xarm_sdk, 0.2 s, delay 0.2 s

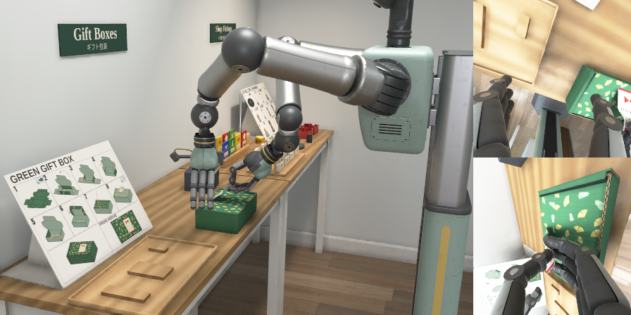R 517 30 896, 71 2 -70, -70 -2 -71, 0, tips 0 -7 144, 23 0 144, 0 6 147, -23 1 144. L 540 219 918, 0 2 -100, 30 -95 -2, 126, tips 0 74 145, 23 -72 147, 0 -72 146, -23 -72 147. Base. Camera -15 1545 1408, 32 -91 -25, -94 -33 2
right.set_servo_cartesian([517.3, 29.8, 896.5, -134.5, -0.2, -88.2])
right.set_gripper_position(0)
right.move_thumb(0.0, -7.0, 143.9)
right.move_index(23.0, 0.0, 144.4)
right.move_middle(0.0, 6.0, 147.4)
right.move_ring(-23.0, 1.1, 144.3)
left.set_servo_cartesian([540.0, 218.5, 918.2, -178.9, -0.1, 17.3])
left.set_gripper_position(850)
left.move_thumb(0.0, 74.0, 145.4)
left.move_index(23.0, -71.9, 146.9)
left.move_middle(0.0, -71.9, 146.4)
left.move_ring(-23.0, -72.5, 146.9)
base.move(0.0, 0.0, 0.0)

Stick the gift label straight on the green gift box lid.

right.set_servo_cartesian([509.7, 30.1, 878.7, -134.5, -0.2, -88.2])
right.move_thumb(0.0, -1.4, 141.5)
right.move_index(23.0, 0.7, 144.4)
right.move_middle(0.0, -6.9, 141.4)
right.move_ring(-23.0, 0.9, 144.3)
left.set_servo_cartesian([542.5, 173.7, 901.0, -179.0, -0.1, 17.3])
left.move_thumb(0.0, 74.4, 145.4)
left.move_index(23.0, -71.8, 147.0)
left.move_middle(0.0, -71.7, 146.9)
left.move_ring(-23.0, -71.8, 146.5)
